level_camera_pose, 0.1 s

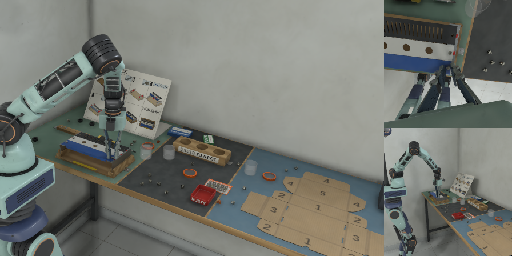R -246 872 1433, 0 100 0, 100 0 -4, 17. Base. Camera 962, 4 45 89, 100 -9 0
R439718608500600500600500496017 B500500500

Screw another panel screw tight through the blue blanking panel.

R438718608500600500600500506017
